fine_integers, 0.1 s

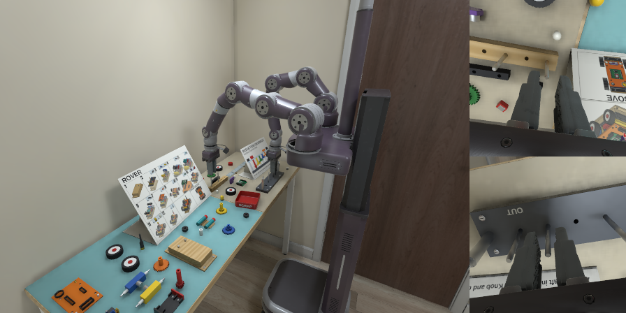R 307 -181 65, 0 0 -100, -1 100 0, 20. L 550 110 121, 0 0 -100, 1 100 0, 20. Base. Camera -136 1054 684, 46 -80 -38, -87 -49 -1
30683,-18050,6530,98,-31414,-30,1967,55027,11010,12109,99,31406,6,2002,0,0,0

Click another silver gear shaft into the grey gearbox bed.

30714,-18064,6600,108,-31410,-20,1767,55022,11036,10633,98,31410,6,2002,14,-4,-1
